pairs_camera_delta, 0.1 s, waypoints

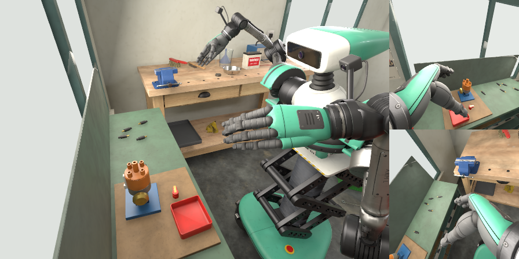R 47 -337 946, -49 86 -17, -46 -9 88, 96, tips 15 -12 123, 21 106 124, 4 106 125, -13 107 122, -28 104 102. L 116 2 418, -50 27 82, 86 12 49, 96, tips 15 12 123, 21 -106 124, 4 -106 125, -13 -107 122, -28 -104 102. Base. Camera 587, 0 -84 -54

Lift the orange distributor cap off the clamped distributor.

R: position x=+2 y=+0 z=-2 rotation rx=+0.1 ry=+0.0 rz=+0.1 | L: position x=+2 y=+1 z=-2 rotation rx=+0.1 ry=-0.1 rz=+0.1 | base forward=+1 left=-1 turn_left=-0.8
